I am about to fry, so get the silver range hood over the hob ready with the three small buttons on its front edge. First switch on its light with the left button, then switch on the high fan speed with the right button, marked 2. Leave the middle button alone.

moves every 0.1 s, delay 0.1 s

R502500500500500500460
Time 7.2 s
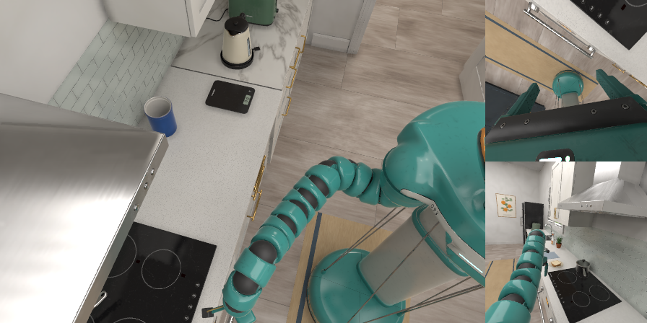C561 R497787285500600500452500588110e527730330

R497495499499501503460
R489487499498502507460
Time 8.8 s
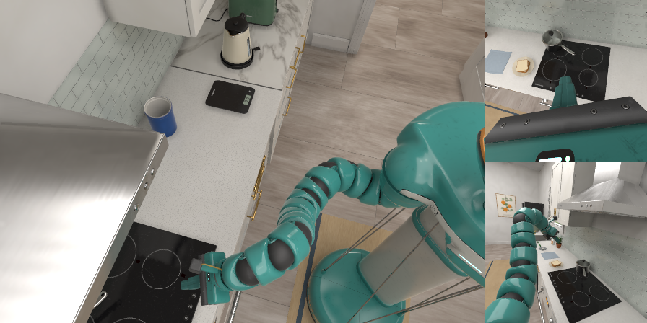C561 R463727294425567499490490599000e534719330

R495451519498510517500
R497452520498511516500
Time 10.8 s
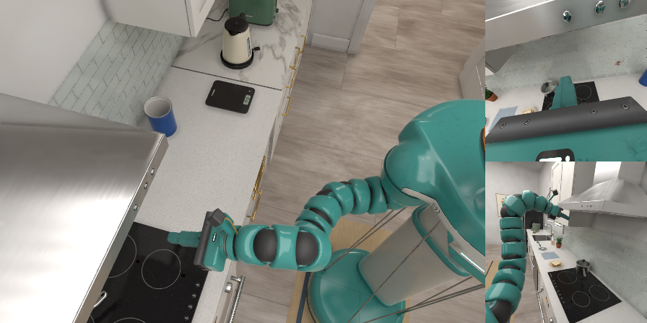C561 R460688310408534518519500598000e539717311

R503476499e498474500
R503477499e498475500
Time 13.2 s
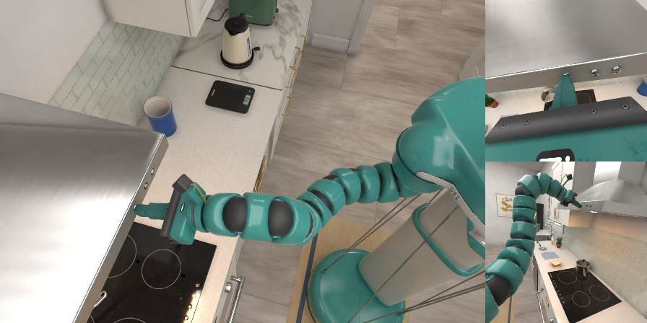C561 R447670318408535518519500598000e529697318

hold
hold
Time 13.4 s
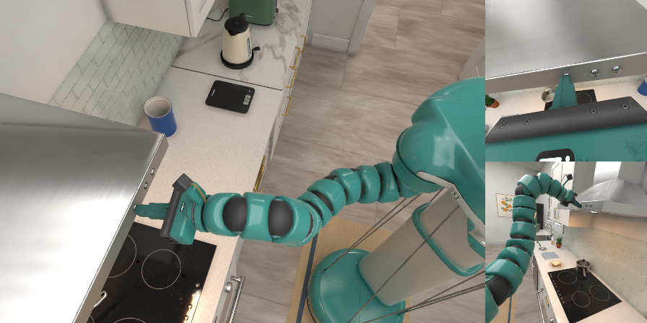C561 R447670318408534518519501598000e529697318

R507500498
R515500498
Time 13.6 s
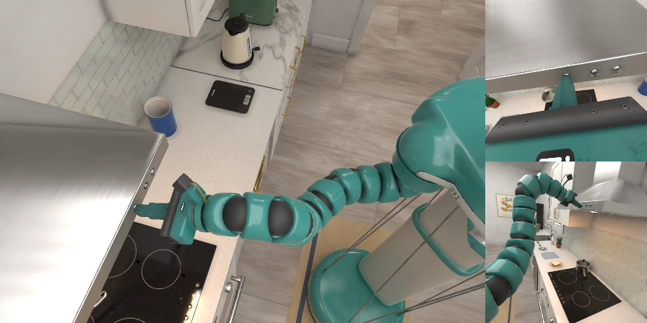C561 R447670318408534518519501598000e530697318

R521499506
R523499517
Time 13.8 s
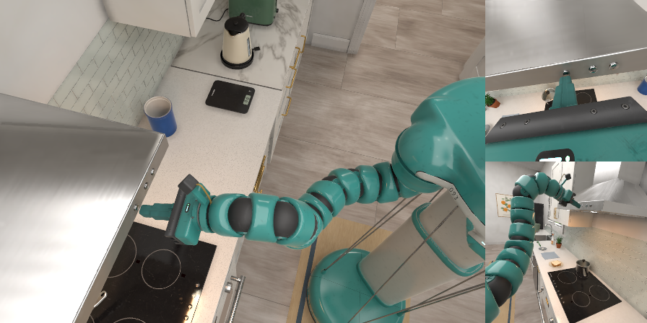C561 R450670318408534517519501598000e531698317

R520499530
R515500537
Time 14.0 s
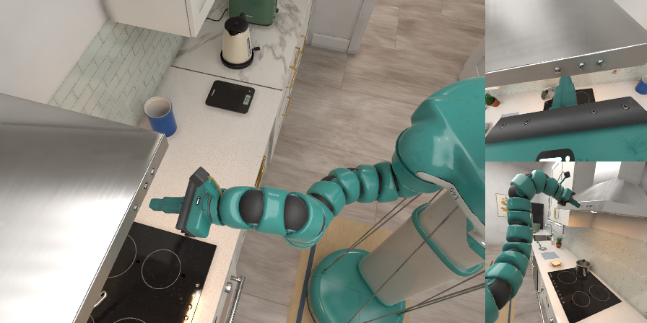C561 R455669325407534517518501598000e534700319

R507501535
R500501529
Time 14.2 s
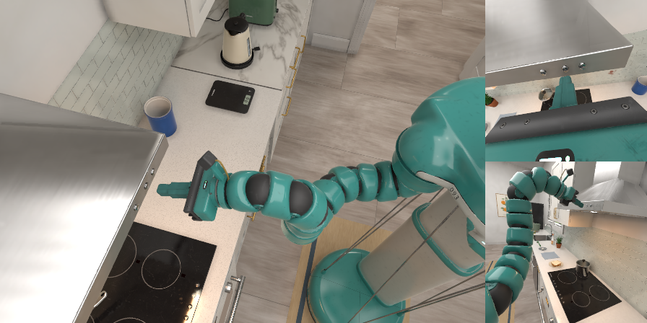C561 R457670333407534517518501598000e534700323

R495500518
R494500509
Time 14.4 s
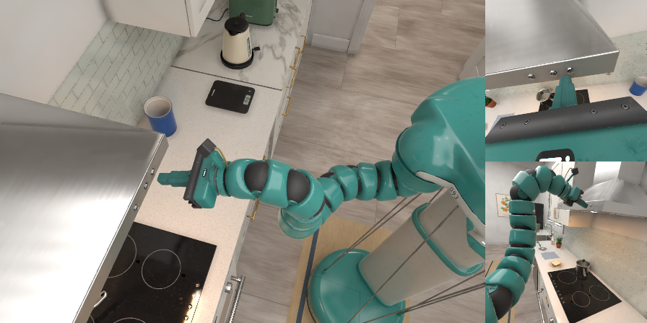C561 R455670337408534517519501598000e533701324

R494500504
R496500502
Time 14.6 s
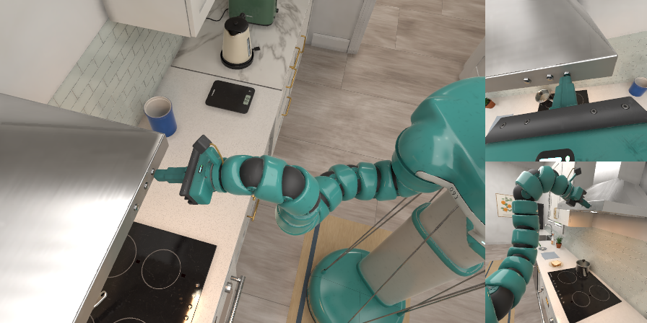C561 R453670338408534517519501598000e531700327

R499499501
hold
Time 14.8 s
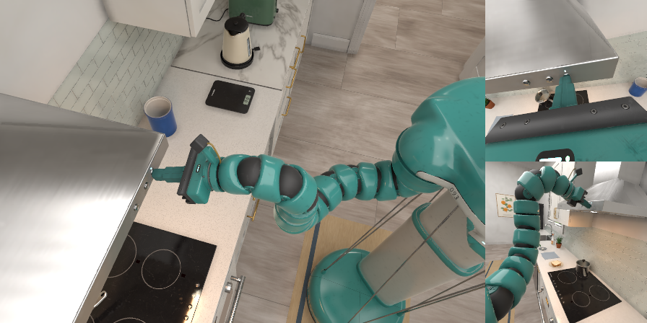C561 R453670338408534518519501598000e530700328

hold
hold
R507500499
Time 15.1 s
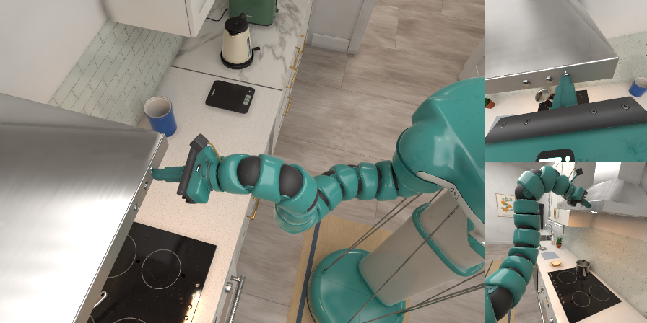C561 R453670338408535517519501598000e530700328

R514500496500500500540
R520501493500500500540
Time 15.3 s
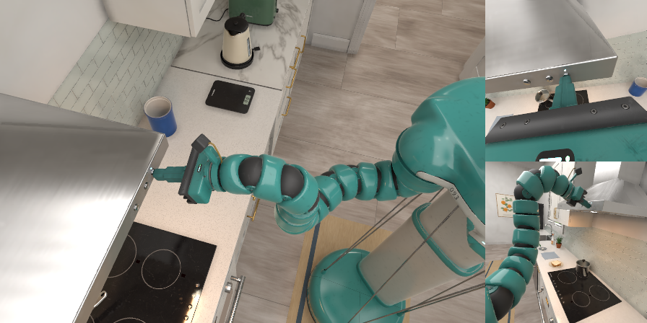C561 R454670338408535517519501598000e530700327

R524502491500500501540
R527503489500500501540
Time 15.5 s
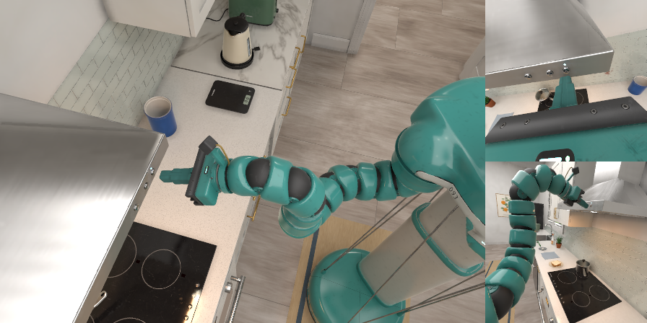C561 R459670337408534517519501598016e535701323

R528504489500501500540e521502476
R529506489500501500540e522502472
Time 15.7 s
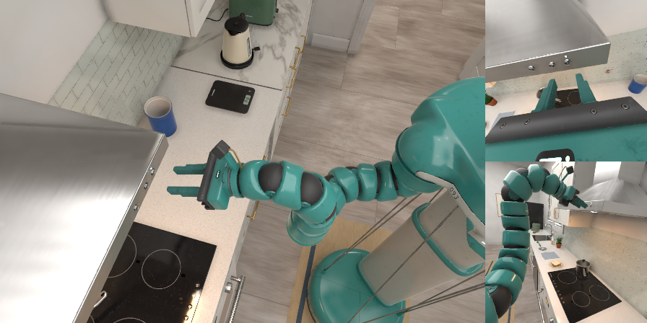C561 R464671335407534517519501598049e538702321

R530507487500501500540e523502469
R530508488500501499533e523501471
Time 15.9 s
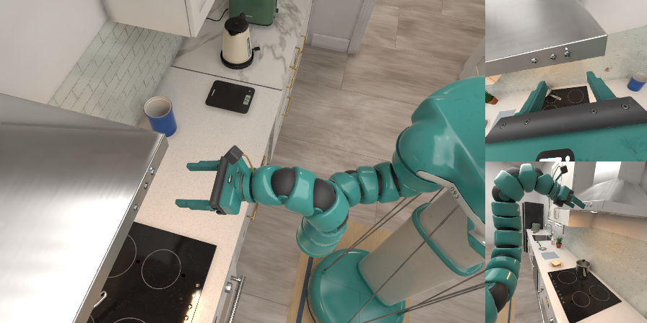C561 R471672332407533517519501598097e546703311

R529507489e522499473
R526506490e521500475
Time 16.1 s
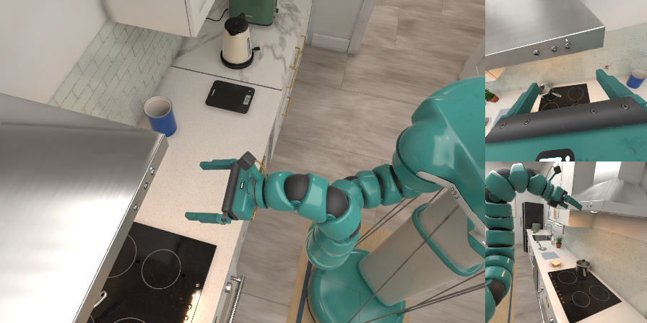C561 R477674330408534517519501598110e552703305

R523505491500501500500e519500479
R515503494
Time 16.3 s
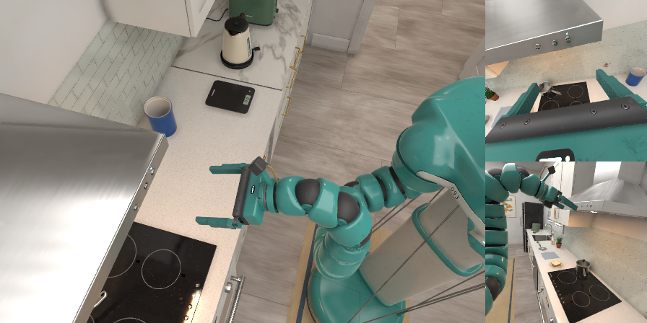C561 R481675329408534517519501598110e554703302

hold
hold
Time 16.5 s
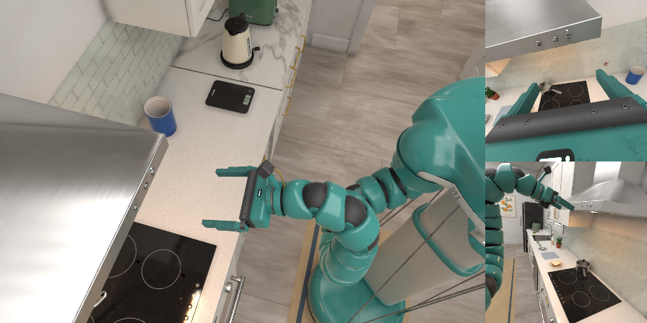C561 R483675328408534518519501598110e558704299

hold
hold
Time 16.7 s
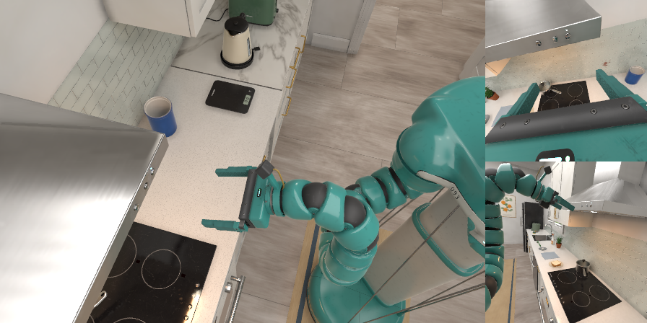C561 R482675328408534518520501598110e558704299

hold
R504500498
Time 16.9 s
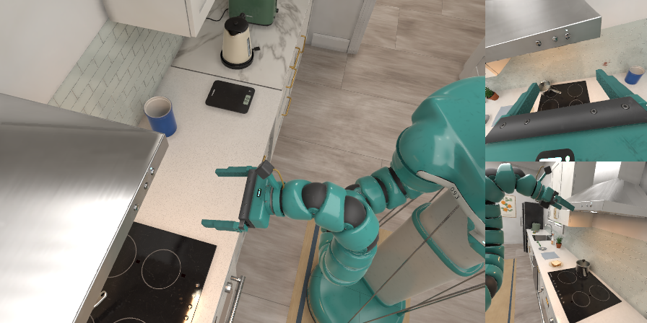C561 R483675328408534518520501598110e558703299

R505500498
R505499498
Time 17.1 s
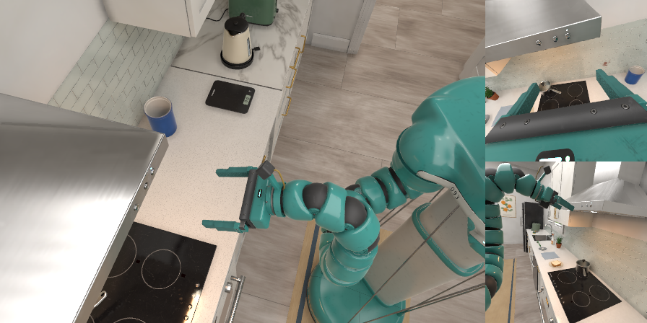C561 R483675327408534518520501598110e558703299

hold
hold
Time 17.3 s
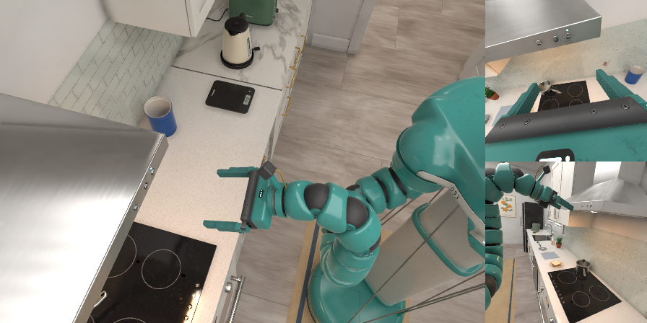C561 R484675327408534518520501598110e559703298

hold
hold
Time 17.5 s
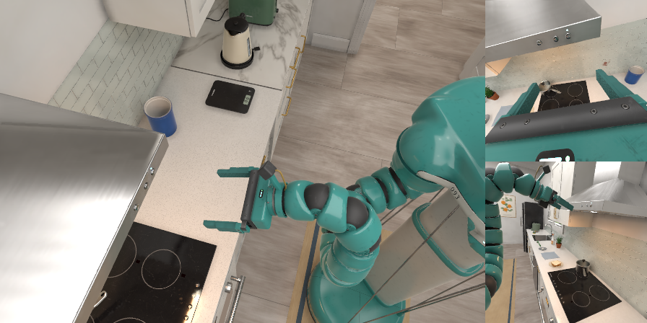C561 R483675327408534518520501598110e558703298

hold
hold
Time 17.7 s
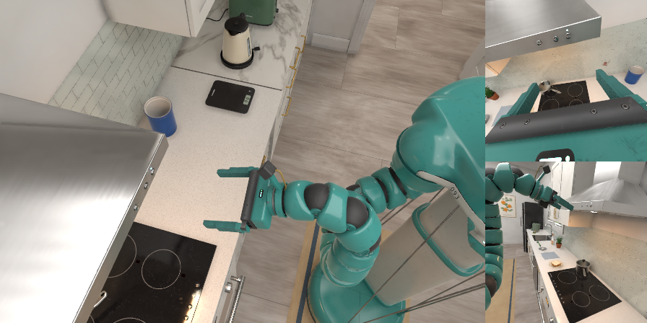C561 R483675327408534518520501598110e558703298

hold
hold
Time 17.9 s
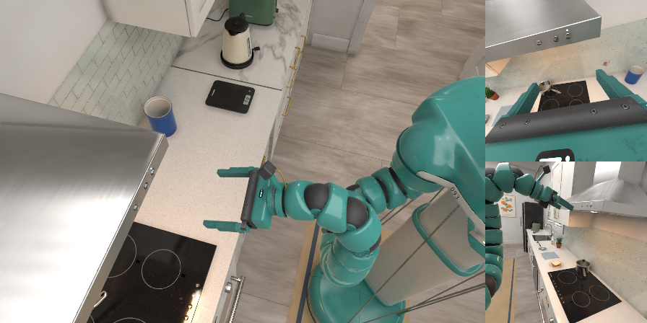C561 R483675327408534518520501598110e559703298

hold
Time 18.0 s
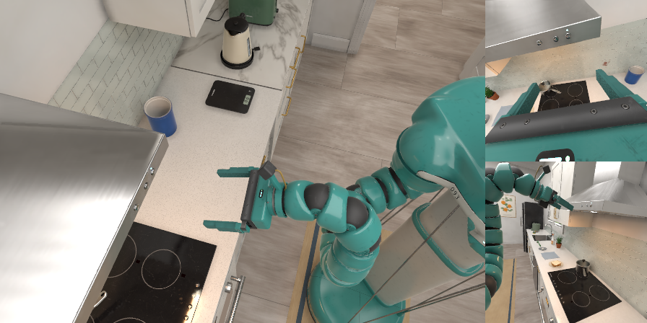C561 R483675327408534518520501598110e559703298

hold
hold
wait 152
done
